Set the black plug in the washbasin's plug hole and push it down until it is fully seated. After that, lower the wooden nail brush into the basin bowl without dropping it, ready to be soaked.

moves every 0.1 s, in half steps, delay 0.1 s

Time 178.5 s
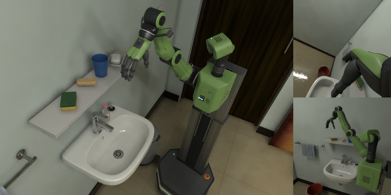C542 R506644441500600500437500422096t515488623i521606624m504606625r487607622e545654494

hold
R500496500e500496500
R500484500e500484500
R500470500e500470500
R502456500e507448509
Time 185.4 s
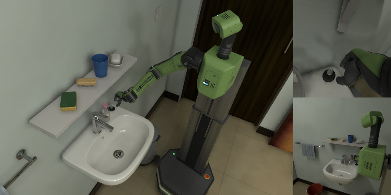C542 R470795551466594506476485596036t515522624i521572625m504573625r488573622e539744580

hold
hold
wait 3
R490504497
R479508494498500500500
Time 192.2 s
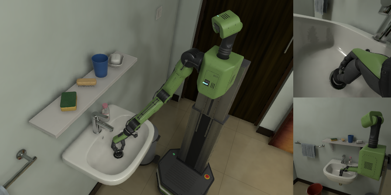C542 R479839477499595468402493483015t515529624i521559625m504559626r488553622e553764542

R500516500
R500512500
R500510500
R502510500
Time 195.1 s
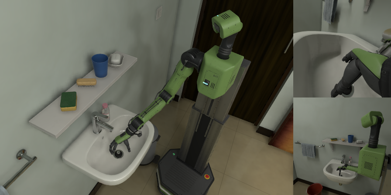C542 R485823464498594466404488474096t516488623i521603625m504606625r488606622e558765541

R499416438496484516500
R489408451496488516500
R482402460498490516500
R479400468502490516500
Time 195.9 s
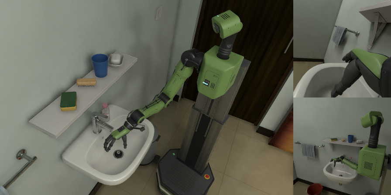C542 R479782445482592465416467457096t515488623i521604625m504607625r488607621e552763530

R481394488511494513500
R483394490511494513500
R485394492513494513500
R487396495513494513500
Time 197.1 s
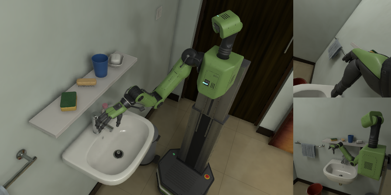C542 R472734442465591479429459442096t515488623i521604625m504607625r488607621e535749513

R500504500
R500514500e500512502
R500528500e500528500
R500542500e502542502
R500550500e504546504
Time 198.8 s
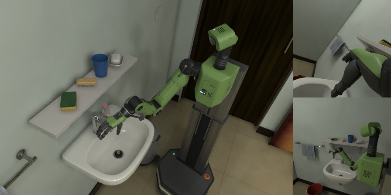C542 R472751442465591479429459442096t515488623i521604625m504607625r488607621e535766513

R497450508507498507500
R495432513511498507500
R494414517513496509500
R492402521515496512500
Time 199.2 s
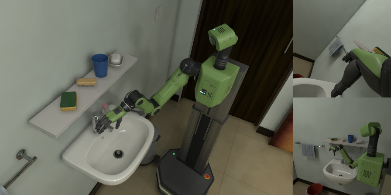C542 R471740445461591484432460438096t515488623i521604625m504607625r488607621e532761510

R491398527517496512500
R491398531517496512500
R484402539517498512500
R477406544517500510500
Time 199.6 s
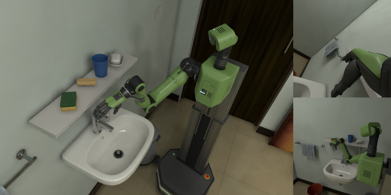C542 R468717451453588494438462432096t515488623i521604625m504607625r488607621e523748503

R470414551517502506500
R464422558520504504500
R455432566520506504500
R450440571520508502500
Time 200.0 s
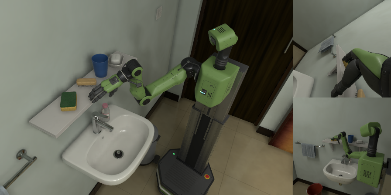C542 R461699463449586507438469428096t515488623i521604625m504607625r488607621e515733502

R446450575520508500500
R444458576520508500500
R448468571516506500500
R457474560514504499500
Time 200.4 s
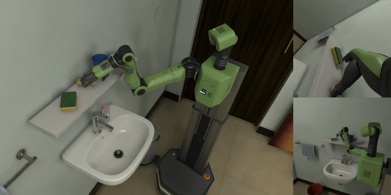C542 R450689480450584522434480428096t515488623i521604625m504607625r488607621e507719508

R469482543510502501500
R481490528506502501500
R492496515
hold
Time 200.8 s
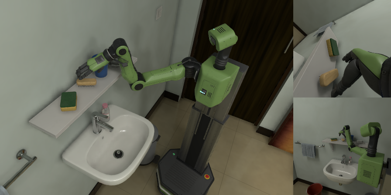C542 R444685489451582529432485428096t515488623i521604625m504607625r488607621e505713513

hold
hold
hold
hold
hold
hold
hold
hold
hold
hold
hold
hold
hold
hold
hold
hold
hold
R500500500
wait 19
R498504498504498502500
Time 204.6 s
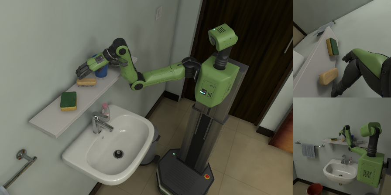C542 R444685489451582529432485428096t515488623i521604625m504607625r488607621e504713513

R496510498508494503500
R492518497516490502500
R488524499522488502500
R486532502526486503500
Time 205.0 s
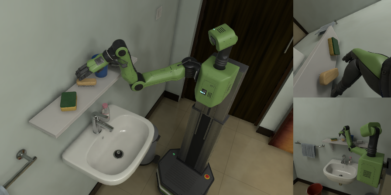C542 R443687489448579532435488425096t515488623i521604625m504607625r488607621e505715513

R487536509528486503500
R493540513524492503500
R496544516516498502500
R499538510508502501500
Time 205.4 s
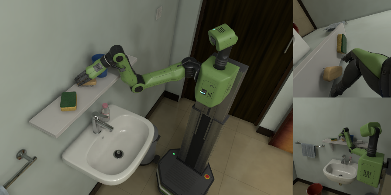C542 R440695490444571541443502418096t515488623i521604625m504607625r488607621e505720515

R500528502504502500500
R500516498
hold
R502500500
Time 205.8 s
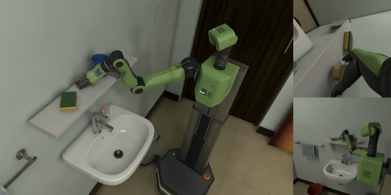C542 R440701492444569545442505419096t515488623i521604625m504607625r488607621e505725518

hold
hold
hold
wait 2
R500500498t500508502i500497501m500496500r500496500
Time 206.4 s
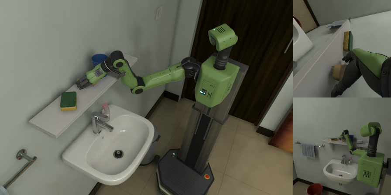C542 R440701492444569545442505419096t515488623i521604625m504607625r488607621e505725518

R500502498t500510502i500495501m500495500r500495500
Rm500495500r500495500
Rt499505500i500498500m500495500r500495500
Rt499503500i500502499m500495500r500495500
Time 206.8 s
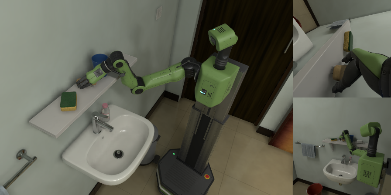C542 R440702492444570545442505419086t516497625i521596627m504601625r488601621e506725518

Rt499503499m500495500r500495500
Rt500504500i501509498m500495500r499495500
Rt500504500m500495500r499495500
Rt500505500m500495500r500495500
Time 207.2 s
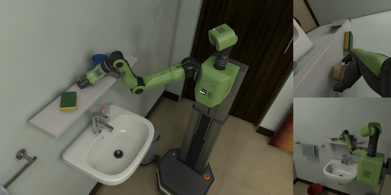C542 R440702492444570545442505419080t515501624i521598627m504595625r488595621e506725518

Rt500505500i500504499m500495500r500495500
Rt500504500m500495500r500495500
Rt500504500m500495500r500495500
Rt500504500m500495500r500495500
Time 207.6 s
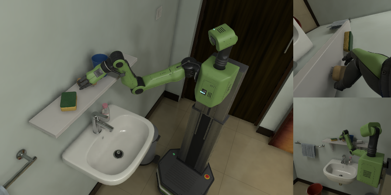C542 R440702492444570545442505419075t515506624i521603625m504589625r487589621e506725518

Rt500504500m500495500r500495500
Rt500504500m500495500r500495500
Rt500504500m500495500r500495500
Rm500495500r500495500
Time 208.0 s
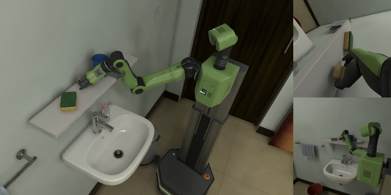C542 R440702492444570545442505419068t515510624i521604625m504583625r487584621e506725518

Rt500499500m500495500r500495500
Rt500498500m500495500r500495500
Rt500499500m499500500r500503500
Rt500508499i500496501m500499499r500508500
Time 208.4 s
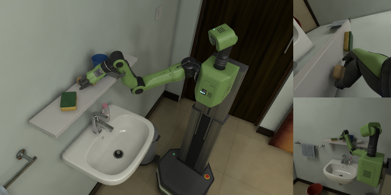C542 R440702492444570545442505419066t515510624i521604625m504578625r487578621e506725518

Rt501516498i500491502m500497499
Rt501520498i500489503m500495499r500503500
Ri500491502m500494499
Ri500493500m500490498r500497500
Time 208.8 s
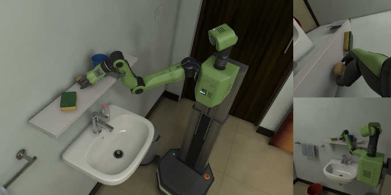C542 R440702492444570545442505419050t516522623i521594627m504579625r487586622e506725518

Ri500495500m501487498r500497500
Rt499509498i500497499r500497500
Rt499510498i500498499m501486497r500497500
Rt499511498
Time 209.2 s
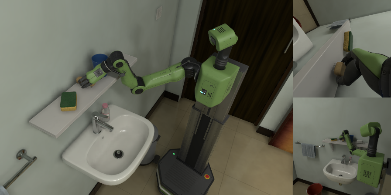C542 R440701492444569545442505419046t516522624i521587627m504579626r487583622e506725518

Rt499512498i500498500m500486497r500498500
Rm500485497r500498500
Rt499513498i500498500r500498500
hold
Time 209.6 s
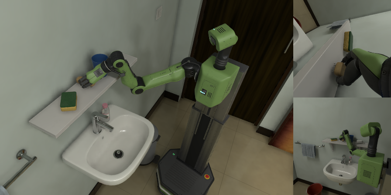C542 R440701492444570545442505419044t516522624i521585627m503578626r487580622e506725518

hold
R500488500500498500500t499514497i500499500m502484496r500498500
R502472496500496500500
R512456481498490502500
R528448463496486502500
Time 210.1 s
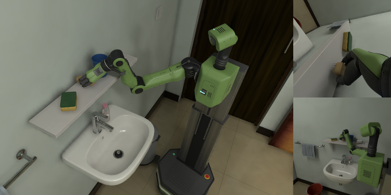C542 R440699491443570544443506418043t516522624i521584627m504578627r487578622e505723517

R547458439496480502500
R559474418496476504500
R564490410496474504500
R568500413496476504500
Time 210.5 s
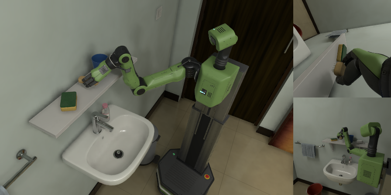C542 R448691479437570533455502411043t516522624i521583627m504578627r487577622e508719507

R567514415496476504500
R565528418496476504500
R556550426496480504500
R543572432496484502500
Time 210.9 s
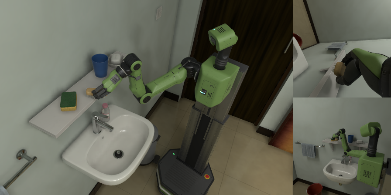C542 R462693460430569519472498404043t516522624i521583627m504578627r487577622e515725495

R528590447500488498500
R514600461502490498500
R505608474504494498500
R500610482504496498500
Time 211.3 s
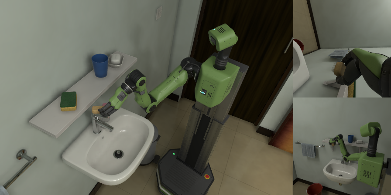C542 R468712448428568512482498402043t516522624i521583627m504578627r487577622e524740494

R497610488504496498500
R495612491506498499500
R492612497506498499500
R492612501504498498500
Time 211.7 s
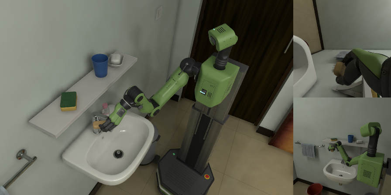C542 R468736445429569512485502401043t516522624i521583627m504578627r487577622e530755501

R494610503504498498500
R493610505504498498500t497514497m500483495
R495610508504498500500
R497610510504498500500
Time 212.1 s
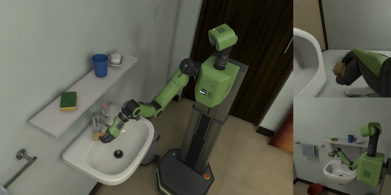C542 R466760446429569514486505401043t516522624i521583627m504578627r487577622e536765509

R499610514502498500500
R500610516502498500500
R502610518502498500500
R502608520502496500500
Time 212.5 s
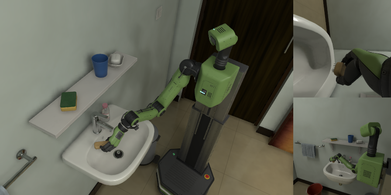C542 R465784449429569514487508401043t515522624i521583627m503578627r487577622e543773518

R504608523
R507606525502496500500
R511606527
R511604529
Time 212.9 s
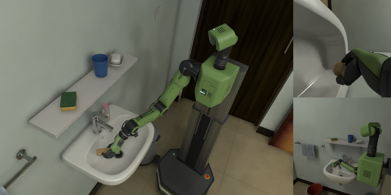C542 R466808454428568514489509401043t515522624i521583627m503578627r487577622e548777525

R513594530500498500500
R513578526
R510558519500498500500
R507536513
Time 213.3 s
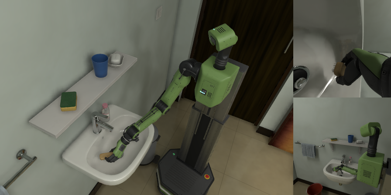C542 R468828460428568513491509401043t515522624i521583627m503578627r487577622e552780530

R505518507
hold
hold
hold
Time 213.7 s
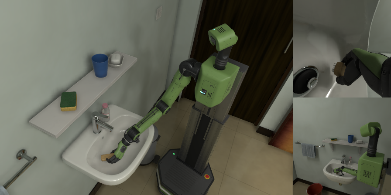C542 R469833462428568513491509401043t515522624i521583627m503578627r487577622e553780531

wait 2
R500498498t496514497m502483495
hold
R500498500
hold
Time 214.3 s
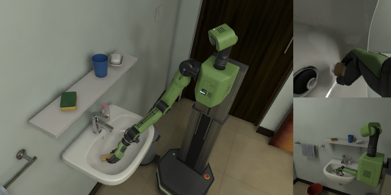C542 R469833461428568513491509401044t514522624i521583627m505578627r487577622e553780530

hold
R500510500500498502500t499514497i500499500r500499500
R502520500
R504528500
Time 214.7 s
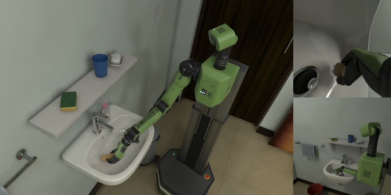C542 R469835461428568512492509401043t514522624i521583627m505578627r487577622e553780530

R504530500
R504526500500498500500
R504520500
R504514500
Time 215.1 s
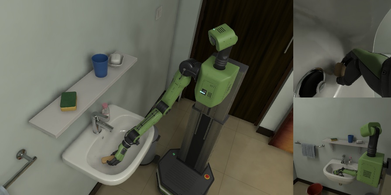C542 R470840462428568512493509401043t514522624i521582627m505578627r487577622e553780529

R502512500t500514497
hold
Rt500515497m500482494
hold
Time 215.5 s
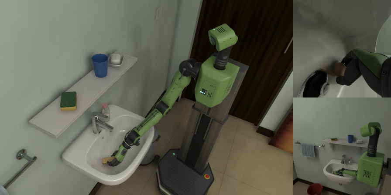C542 R470842462428568511493509401043t515522624i521582627m505578627r487576622e553780528

hold
R502500500
hold
R500504500
R500508500
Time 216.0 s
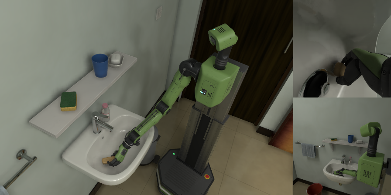C542 R470842462428568511493509401043t515522624i521582627m504577626r487576622e553780528

hold
R500506500502500498500
hold
hold
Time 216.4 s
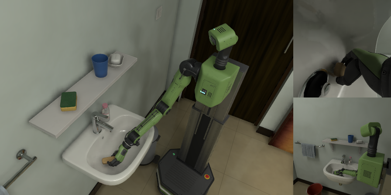C542 R470843462427568511493509401043t515521625i521582627m504577626r487576621e553780528

R500502500t499512498m500488497
R500500500t500504499m500496499
R500500500t500499500i500501500m500501500
Rt500498500i500503500m501502500r500502500
R500500500t500497500i500504500m500503500r500504500
